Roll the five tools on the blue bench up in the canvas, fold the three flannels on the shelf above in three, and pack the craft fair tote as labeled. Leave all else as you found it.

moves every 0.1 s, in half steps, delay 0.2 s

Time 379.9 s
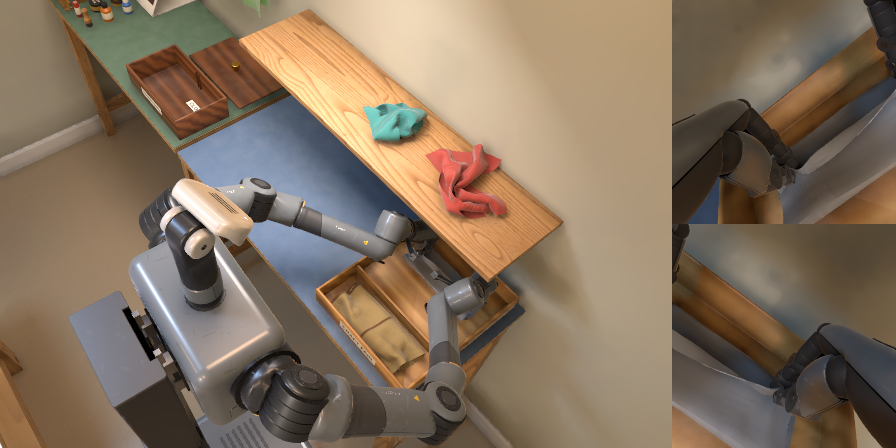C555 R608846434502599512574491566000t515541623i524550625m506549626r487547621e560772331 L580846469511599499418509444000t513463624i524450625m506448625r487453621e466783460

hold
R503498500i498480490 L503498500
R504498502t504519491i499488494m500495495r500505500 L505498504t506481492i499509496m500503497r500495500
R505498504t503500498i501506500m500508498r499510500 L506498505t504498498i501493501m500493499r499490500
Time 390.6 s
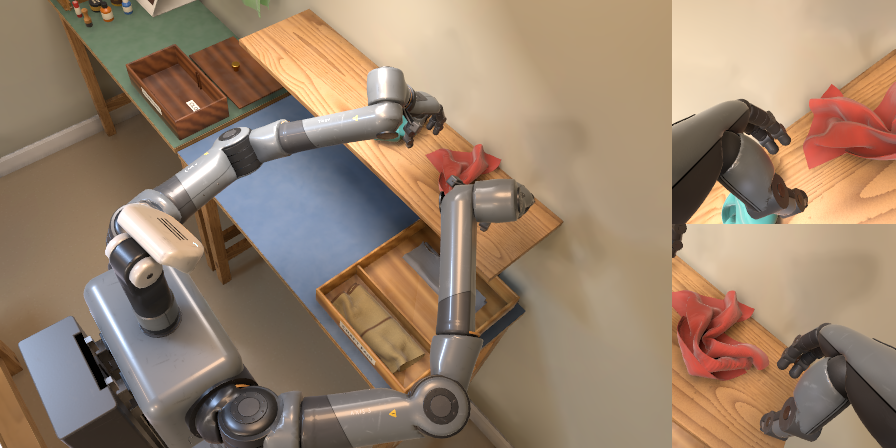C555 R594741423501600509569493572054t517512624i527582624m506583624r484583621e551727320 L561741480508600501422507438055t517489623i527418625m506417625r484417621e460741461

R499504516 L499508516 B523501562
B526502566
B525502563
L498496497 B521501553
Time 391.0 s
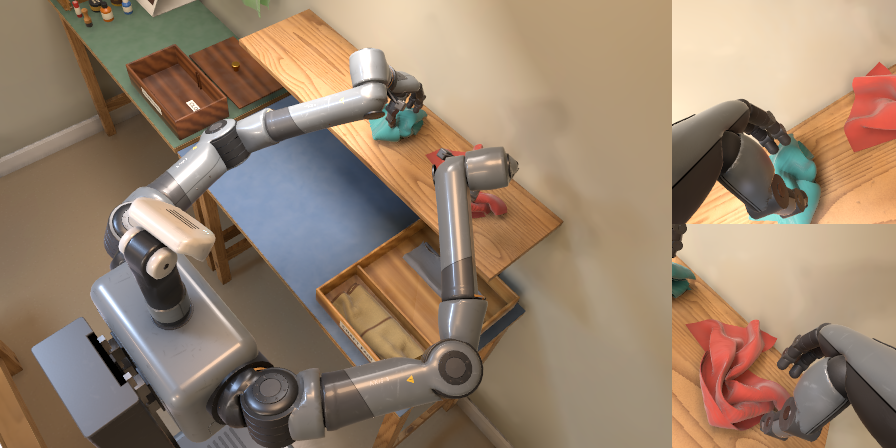C555 R587742453499600509558493581054t517512624i527582624m506583624r484583621e561727349 L545742504508600503432507427055t517489623i527418625m506417625r484417621e446742471

B515501537
R502496489 B509500519
R504498489 L504494489
L506496491
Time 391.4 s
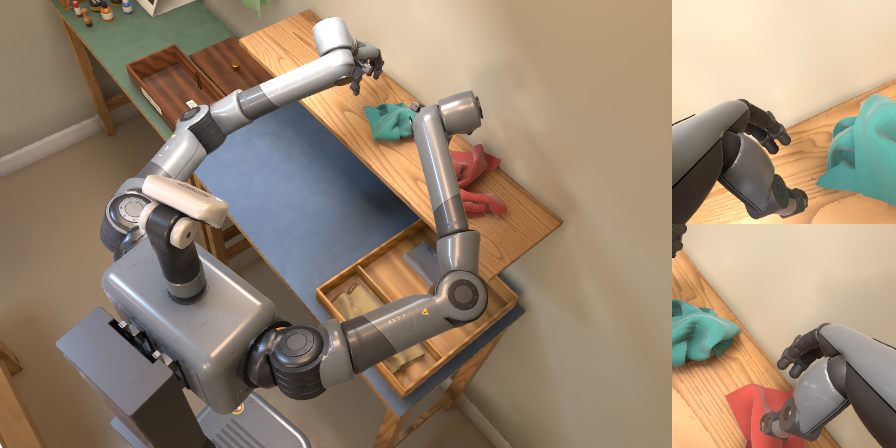C555 R576742481498600508545493589054t517512624i527582624m506583624r484583621e565727370 L527742525507600503444507418055t517489623i527418625m506417625r484417621e436742477

R502498493
hold
hold
Rt500502500i500499500r500499500 L497502502 B500500500
